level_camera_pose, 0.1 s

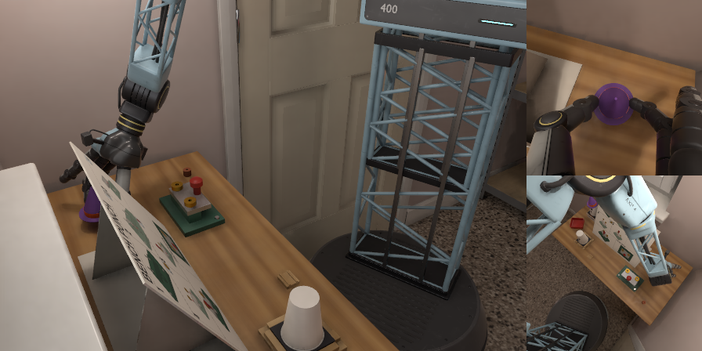R -379 616 871, -43 82 -37, -69 -4 72, 51, tips 0 -38 176, 30 112 167, 0 36 178, -30 114 166. Base. Camera 1392, 0 53 85, 100 1 0
R405654468457582463431496572051t500500500i500500500m500500500r500500500 B500500500

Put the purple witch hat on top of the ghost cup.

R413646475456583467432493573036t500504499i500502499m500493498r500501500
